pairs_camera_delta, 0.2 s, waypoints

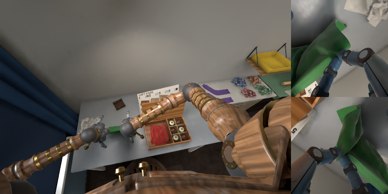R -120 234 913, -7 21 98, -98 15 -10, 0, tips 0 -8 179, 116 0 177, 0 10 179, -116 0 177. L -323 265 891, -7 21 98, -98 15 -10, 0, tips 0 10 178, 115 0 177, -2 -9 180, -115 0 177. Base. Camera 1125, 0 -56 -83

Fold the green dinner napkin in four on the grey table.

R: position x=+4 y=+20 z=+2 rotation rx=-3.6 ry=+0.7 rz=-0.5 thumb thumb_x=+0 thumb_y=+16 thumb_z=-10 index index_x=+0 index_y=+0 index_z=+0 middle middle_x=+0 middle_y=-23 middle_z=-15 ring ring_x=+0 ring_y=+0 ring_z=-1 | L: position x=+2 y=+20 z=+3 rotation rx=-3.5 ry=+0.2 rz=-0.1 grip=+1 thumb thumb_x=+0 thumb_y=-14 thumb_z=-9 index index_x=+0 index_y=+0 index_z=+0 middle middle_x=+2 middle_y=+25 middle_z=-17 ring ring_x=+0 ring_y=+0 ring_z=+0 | base forward=+0 left=+0 turn_left=+0.0
